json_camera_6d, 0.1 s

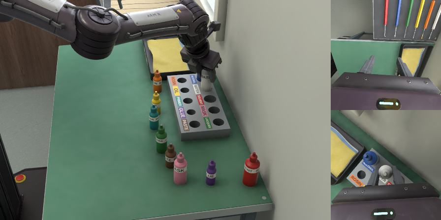R 129 -106 1314, 27 50 82, 79 37 -48, 33. L -198 -374 1544, 21 76 62, 97 -25 -3, 60. Base. Camera 1610, -1 -79 -62
{"right": {"position": [0.129, -0.106, 1.314], "rotation": [0.546, -0.782, 0.300, 0.794, 0.369, -0.484], "gripper": 0.033}, "left": {"position": [-0.198, -0.374, 1.544], "rotation": [-0.134, -0.606, 0.784, 0.969, -0.247, -0.026], "gripper": 0.060}, "base": [0.000, 0.000, 0.000]}

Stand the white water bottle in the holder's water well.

{"right": {"position": [0.129, -0.102, 1.317], "rotation": [0.546, -0.783, 0.299, 0.794, 0.368, -0.484], "gripper": 0.029}, "left": {"position": [-0.198, -0.374, 1.544], "rotation": [-0.134, -0.607, 0.784, 0.969, -0.247, -0.026], "gripper": 0.060}, "base": [0.000, 0.000, 0.000]}
